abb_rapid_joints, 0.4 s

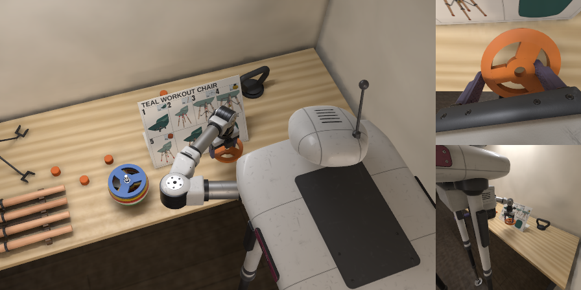R joints -82 94 97 133 92 82 -64, 577 95 843, 0 1 -100, 21 -98 0, 88. Torso joints 617. Base. Camera -317 470 2395, 50 -20 -84, -33 -94 2
MoveAbsJ [-81.9,93.8,97.0,133.4,92.5,82.4,-63.9], vmax, fine, tool0;
g_MoveTo 88.1;
Set_torso [616.5];
Set_base [0.0,0.0,0.0];

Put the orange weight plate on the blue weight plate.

MoveAbsJ [-93.3,95.6,95.2,126.8,88.9,82.3,-47.3], vmax, fine, tool0;
g_MoveTo 78.1;
Set_base [0.0,0.2,0.0];
